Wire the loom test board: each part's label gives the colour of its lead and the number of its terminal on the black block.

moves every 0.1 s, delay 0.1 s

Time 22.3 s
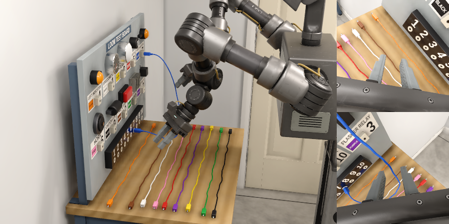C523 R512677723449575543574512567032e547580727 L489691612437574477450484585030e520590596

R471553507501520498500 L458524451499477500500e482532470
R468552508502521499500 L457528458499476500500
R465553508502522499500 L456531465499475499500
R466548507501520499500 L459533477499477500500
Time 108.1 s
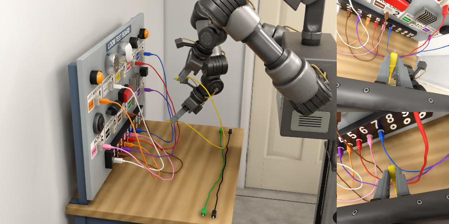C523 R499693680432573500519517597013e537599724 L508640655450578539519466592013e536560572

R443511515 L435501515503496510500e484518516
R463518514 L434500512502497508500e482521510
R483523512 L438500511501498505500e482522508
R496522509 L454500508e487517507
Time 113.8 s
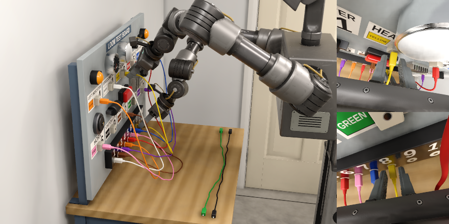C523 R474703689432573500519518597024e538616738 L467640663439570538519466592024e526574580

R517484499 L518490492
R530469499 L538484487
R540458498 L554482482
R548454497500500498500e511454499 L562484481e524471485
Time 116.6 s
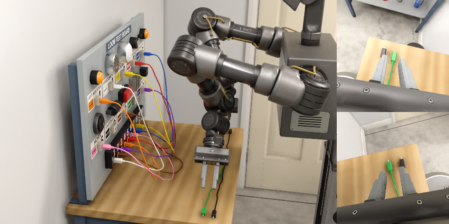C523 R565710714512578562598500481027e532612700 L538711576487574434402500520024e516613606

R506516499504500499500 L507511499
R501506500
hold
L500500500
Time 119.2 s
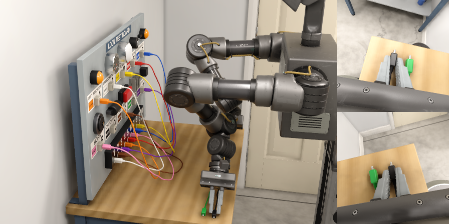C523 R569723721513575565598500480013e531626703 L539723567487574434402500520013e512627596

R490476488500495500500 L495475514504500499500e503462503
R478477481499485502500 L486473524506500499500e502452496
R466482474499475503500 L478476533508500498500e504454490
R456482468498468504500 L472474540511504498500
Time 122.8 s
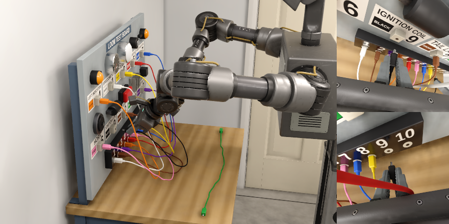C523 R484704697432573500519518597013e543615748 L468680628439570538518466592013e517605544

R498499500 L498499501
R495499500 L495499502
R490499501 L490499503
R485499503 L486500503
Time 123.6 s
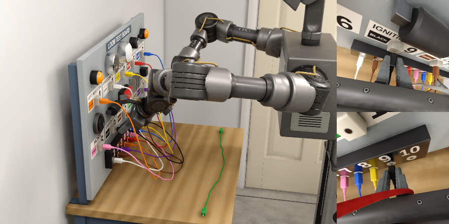C523 R476704699433574500519517597013e543616748 L460680630441571538518466592013e516607547

R482500503 L481499505
R484500503 L484499504
R488500502 L488499503
R493500501e500496499 L493499502
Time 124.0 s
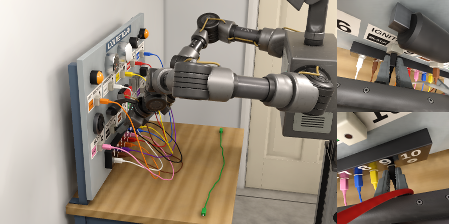C523 R476704699433574500519517597013e543617747 L460680630441572538519467592013e516607548

R498500500 L497499501
R502500499 L501499501
R502499499 L501499501
L501499501
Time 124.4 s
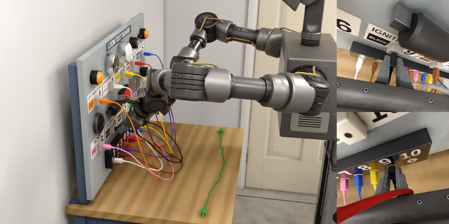C523 R476704699432573500519517597013e542616747 L460680630440570538518466592013e516607547

hold
hold
R502499500500500500511 L501499501500500500511
hold
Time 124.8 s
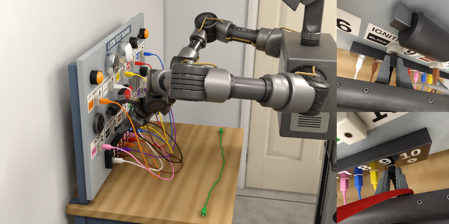C523 R476704699432573500519517597017e543616747 L460680630440570538518466592013e516607547

hold
hold
R500500500
hold
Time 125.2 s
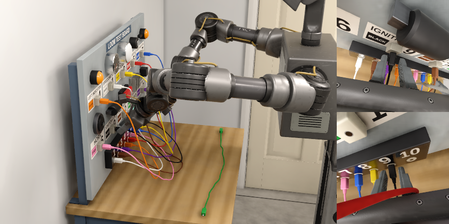C523 R476703699432573500519517597024e543615747 L460680630440570538518466592024e516607547

R503497499 L503497497
R509491500 L510492494
R519479500 L522484490e508484487
R532465500 L537477484e513477480
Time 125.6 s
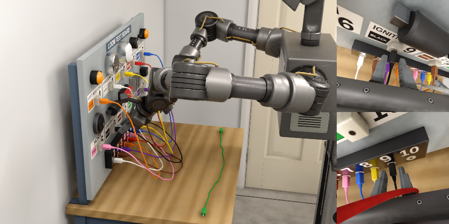C523 R480700699432573500519518597024e544613748 L464677628440570538518466592024e518604544

R542457499500500499500 L550473480500501499500e517472477
R546457497499499497500 L558476479499501497500e518472478
R549461496499499494500 L558482480499502494500e518473482
R555466495498499491500 L553491482498503491500e517478484
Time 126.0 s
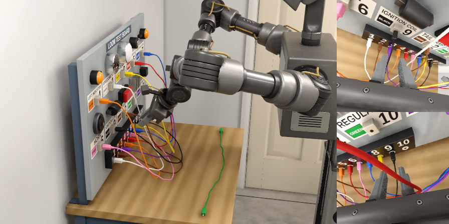C523 R500682698435576498519518597024e549597751 L488667619444573539518465592024e525593536

R556474495498499488500 L548497479497500488500e516479488
R551485496498498486500 L545500471495494486500e516476491
R546494503498503485503 L538500463494486484503
R542499512497511485500 L527502458494477483500
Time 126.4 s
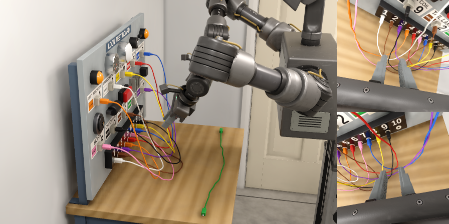C523 R520676698450587497524517596024e556584752 L505667607455585529501468595026e531584532

R534501521498521486500e510481496 L513506459494471484500
R522503527499529488500e506483492 L502514462494469486500
R514509530500534491500e498491488 L495524464493468490500
R508519531502535494500e489502486 L492535465493468493500
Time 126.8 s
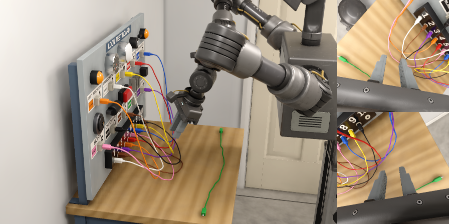C523 R528677707463592510556514582027e558578750 L506672594462592507462477590027e532580535

R508528531505535497500e479511478 L494541471491468497500
R510535528507535499500e471519469 L499545477490467500500
R518538520509534500500e464526456 L511544484488468502500
R530540510511534501500e460531441 L527544489486469502500e471523582
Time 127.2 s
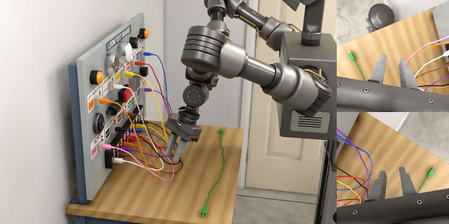C523 R533690718476591532588507547027e548585738 L506689584467592479426489566027e521586553

R539540500513533500500e461537428 L539544491484470502500e479525597
R544539494515533499500e468538420 L545543490483470502500e485536594
R544537491515530499500e476543428 L546540489484473502500e491548577
R543536490514526498500e483550444 L546538490484478502500
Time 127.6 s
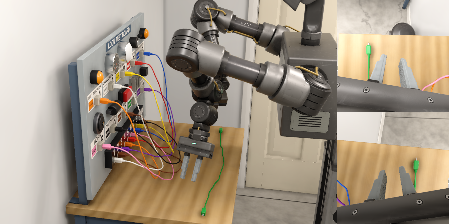C523 R549707717496583556600502505027e535600709 L523706580480583448406498533027e514601588

R534530492512519498500e489546463 L536530493487485501500
R520520496508511498500 L521519497491492501500e503531531
R508510499505504499500 L507508499495497501500e503512517
L502503500e502504508
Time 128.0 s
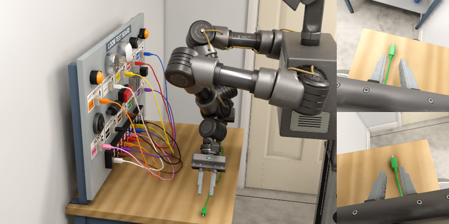C523 R559716715509574566599500487027e532614697 L533715578486574434402500520027e514615602

Le501499503
hold
hold
hold
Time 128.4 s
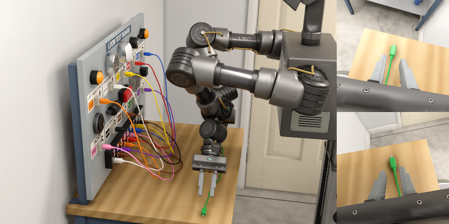C523 R559716715509574566599500487027e532615697 L533715578487574434402500520027e515614603

hold
L500500499
hold
hold
hold
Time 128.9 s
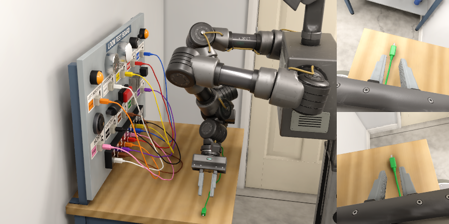C523 R559716715509574566599500487027e532615697 L533715578487574434402500520027e515614603

R500501502 L499502499
R501504504 L499504496
R502510509 L498510491
R502515514 L497515487
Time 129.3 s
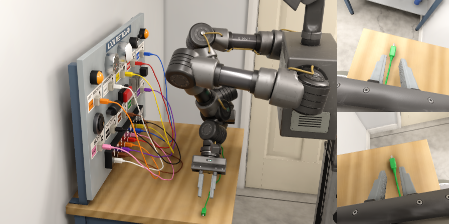C523 R559718718509574566599500487027e532617698 L532718576487574434402500520027e514616602

R502518517 L496519484
R502518516 L496518484
R502513511 L498513488e496515487
R501507506 L499507493e497512488
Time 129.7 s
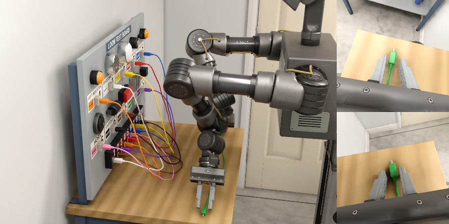C523 R560724723509574566599500487027e531623703 L531724570487574434402500520027e512623597

R501502502 Le498504494
L500501499
hold
R500501501499499500473 L500501501500500500473
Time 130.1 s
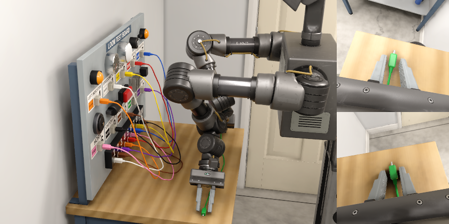C523 R560725723508574566599500487027e531624703 L531724570487574434402500520027e512624595

hold
R501501501500500500500
L499501500
hold
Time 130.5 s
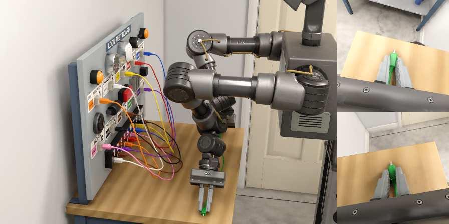C523 R560724723508574566599500487013e531624704 L531725570487574434402500519013e512625595

R499501500
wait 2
R499495499 L499495502
R498489497 L499489504501501500500
R496481495499498501500 L498480508501502500500
R492477492497495502500 L496477514503505500500
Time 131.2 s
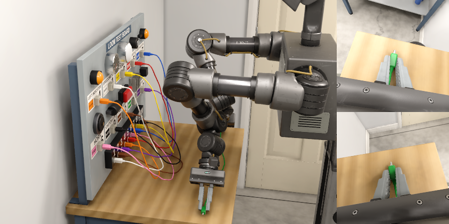C523 R559722723508575566599500488013e532620703 L531722571486575435402500520013e512620596

R482480491493487504500 L489479526507514501500
R472487490489478507500e503474504 L483485537510523501500e507475514
R468491490487472508500e504478510 L480486548512530501500e511468524
R467490490485468509500e504481522 L481485556514533500500e514465520
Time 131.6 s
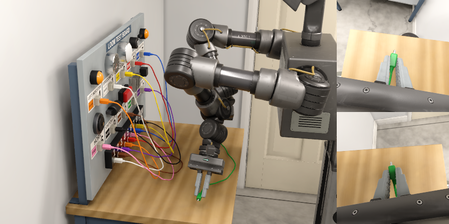C523 R551715719489581557599507509013e533609705 L526714582473580447409496541013e515609601

R468489490484467508500e508482541 L484482561514535499500
R471488491484467507500e513485567 L487480562514534499500
R475487491486469506500 L490480559513532498500e499481477
R480488492487470505500 L493480555511530498500e495488469
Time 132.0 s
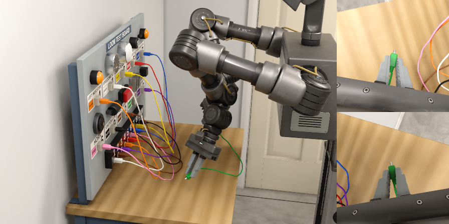C523 R539710715462588528585522548013e537603728 L519707606456588481438485577013e518597600

R486489492488471505500 L499482552510530498500e495492469
R491487491488471505500 L505481551509530498500
R496487490489470505500e581544605 L509479552508530498500
R497486489489469505500e585551587 L512478555508532498500
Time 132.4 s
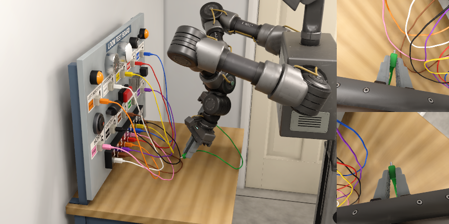C523 R534705711452587496559536573013e560612770 L519699627457590511473476593013e516594590

R497485488490468506500e577540563 L512477559508532499500
R496483487492473506500e554522536 L513477562507528500500
R496482485494479505500 L513476564505521500500
R497483485496489504500 L514475565503512501500
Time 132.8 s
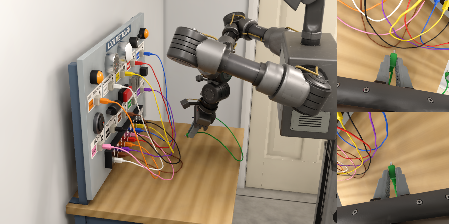C523 R532699706453582467524548585013e582623787 L524690651467588535512467594013e517594588

R498485487499496503500 L514477562502504502500
R498488489500501504500 L512481553501499504500e522484553
R495491492501503506500 L506486541502497506500e522486545
R486495496501505507500 L491492528502497508500
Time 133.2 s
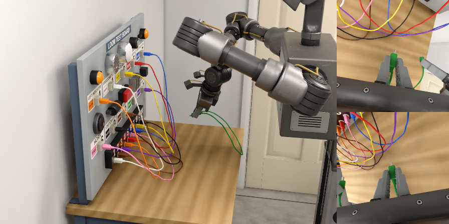C523 R531694702450579463517550585013e579621786 L529681675465586538518466592013e524588608

R474498501502505508500 L474497519502497509500
R455499507502505509500 L451499515502496510500
R442500511502505509500e490509494 L436500514503496510500e491514494
R435500514502505509500e488509493 L427500514503496509500e489516491
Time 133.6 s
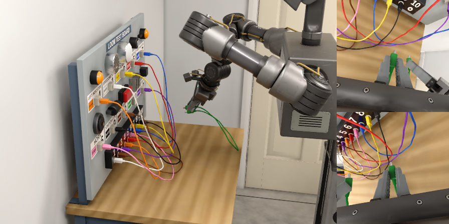C523 R515693703438572469517550585013e575624783 L512680683452579538518466592013e524591611

R436501513502505508500e486510491 L428500515502497509500e491517495
R440506512501505507500e485514490 L434499516502497508500e493518500
R447512510501504507500e485517489 L442499518502498507500e496517505
R465520507501503505500 L463499518502498505500
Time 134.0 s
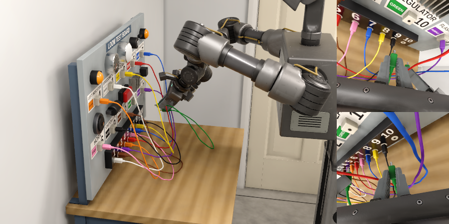C523 R491695708429566475517550585013e569629779 L485680690442572538518466592013e521598611

R483524502501502503500 L484500516501499504500
R496521499500501502500 L498500513
R501514499 L502499508
R501507499
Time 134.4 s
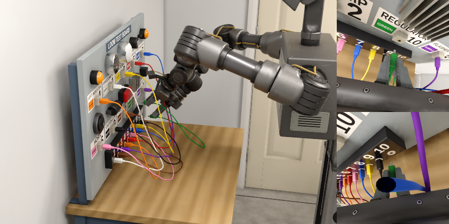C523 R486703708427564477517550585013e567636777 L481680695439570538518466592013e523600615

R500503499
hold
hold
hold
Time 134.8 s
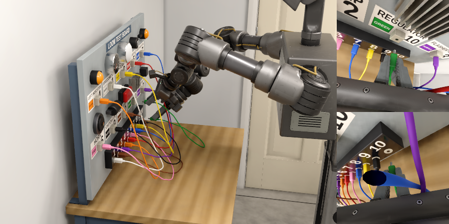C523 R486704708427564477517550585013e567636777 L481680695439570538518466592013e523600615

R500499500
R498499500 L498500501
R495498500 L495500502
R490498501 L490500503
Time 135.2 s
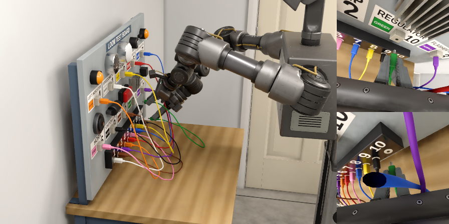C523 R486704708427564477517550585013e567636777 L481680696439570538518466592013e523600615

R485499502 L486500504
R482500504 L482500504
R481500504 L481500504
R481499504 L481499504
